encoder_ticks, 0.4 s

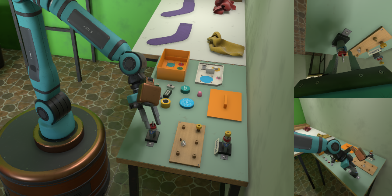R joints 22 -7 122 -32 33 50, 607 -296 67, 40 -48 -78, 76 65 0, 32. Camera 734 -1123 804, -14 79 -60, 98 18 0
2303,1972,3436,1680,2425,2615,32

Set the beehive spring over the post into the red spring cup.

2308,1971,3399,1735,2443,2532,26
